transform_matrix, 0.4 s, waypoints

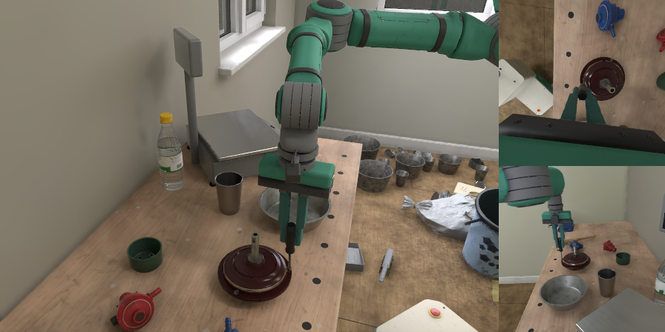R 21 638 134, 0 0 -100, 76 65 0, 17. Camera -455 1011 637, 75 -43 -50, -50 -87 1
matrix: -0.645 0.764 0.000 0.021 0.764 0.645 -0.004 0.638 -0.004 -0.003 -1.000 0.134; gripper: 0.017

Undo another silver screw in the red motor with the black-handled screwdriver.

matrix: -0.493 0.870 -0.001 0.024 0.870 0.493 -0.005 0.638 -0.004 -0.004 -1.000 0.132; gripper: 0.008
